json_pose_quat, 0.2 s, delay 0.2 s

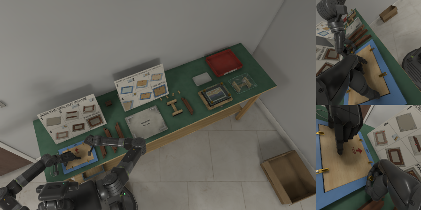R 436 -130 13, -1 0 -100, 75 66 -1, 0, tips 15 36 107, 19 54 107, 6 44 66, -10 42 58, -22 40 53. L 369 31 25, 0 0 -100, -6 100 0, 69, tips 16 11 122, 15 -103 125, 6 -44 74, -10 -40 66, -21 -39 60. Base. Camera -245 -359 1709, 41 -21 -89, -43 -90 1
{"right": {"position": [0.436, -0.130, 0.013], "rotation": [0.003, -0.413, -0.911, 0.004], "gripper": 0.000, "thumb": [0.015, 0.036, 0.107], "index": [0.019, 0.054, 0.107], "middle": [0.006, 0.044, 0.066], "ring": [-0.010, 0.042, 0.058], "little": [-0.022, 0.040, 0.053]}, "left": {"position": [0.369, 0.031, 0.025], "rotation": [0.001, -0.031, 1.000, 0.000], "gripper": 0.069, "thumb": [0.016, 0.011, 0.122], "index": [0.015, -0.103, 0.125], "middle": [0.006, -0.044, 0.074], "ring": [-0.010, -0.040, 0.066], "little": [-0.021, -0.039, 0.060]}, "base": [0.000, 0.000, 0.000]}

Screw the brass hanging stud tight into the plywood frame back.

{"right": {"position": [0.436, -0.133, 0.013], "rotation": [0.000, -0.685, -0.728, 0.003], "thumb": [0.021, 0.053, 0.094], "index": [0.021, 0.040, 0.100], "middle": [0.006, 0.045, 0.064], "ring": [-0.010, 0.043, 0.058], "little": [-0.022, 0.041, 0.052]}, "left": {"position": [0.367, 0.037, 0.010], "rotation": [-0.002, -0.037, 0.999, 0.014], "gripper": 0.054, "thumb": [0.019, 0.009, 0.123], "index": [0.015, -0.091, 0.127], "middle": [0.007, -0.044, 0.074], "ring": [-0.010, -0.040, 0.067]}}
